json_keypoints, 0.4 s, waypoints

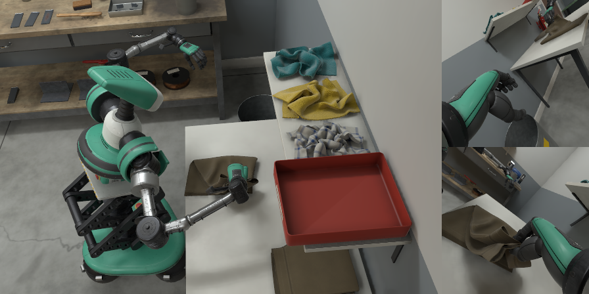R 402 -400 884, 18 33 -93, 42 82 38, 0, tips 14 36 125, 20 51 126, 4 51 126, -12 48 122, -27 49 110. L 622 356 854, 15 -47 -87, -26 83 -50, 57, tips 15 -11 124, 21 -83 125, 4 -83 125, -13 -84 122, -27 -85 109. Base. Camera -88 -1330 2241, 29 60 -74, 87 -49 -6
{"right": {"points": [380.3, -440.3, 995.2, 397.4, -408.5, 880.3, 406.0, -391.8, 888.0], "thumb": [13.9, 35.7, 124.5], "index": [19.9, 51.2, 125.8], "middle": [4.0, 50.8, 126.0], "ring": [-12.4, 47.6, 122.4], "little": [-27.5, 49.3, 109.5]}, "left": {"points": [603.7, 412.7, 958.6, 611.9, 388.1, 835.3, 632.2, 324.3, 873.5], "thumb": [15.0, -10.9, 124.4], "index": [21.1, -82.8, 125.5], "middle": [4.0, -83.2, 125.1], "ring": [-12.7, -83.8, 121.7], "little": [-27.1, -85.0, 109.0]}, "base": [0.0, 0.0, 0.000]}

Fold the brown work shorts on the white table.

{"right": {"points": [407.6, -387.9, 1056.6, 420.4, -365.0, 939.0, 429.2, -347.8, 945.1], "thumb": [16.9, 58.0, 116.1], "index": [20.2, 37.9, 120.1], "middle": [4.5, 43.8, 122.1], "ring": [-12.2, 46.5, 121.9], "little": [-27.5, 49.2, 109.5]}, "left": {"points": [603.8, 413.0, 958.4, 611.9, 388.5, 835.0, 632.3, 324.4, 873.4], "thumb": [15.1, -11.1, 124.4], "index": [21.2, -82.6, 125.5], "middle": [4.0, -83.8, 125.1], "ring": [-12.7, -84.3, 121.7]}, "base": [0.1, 0.1, 0.000]}
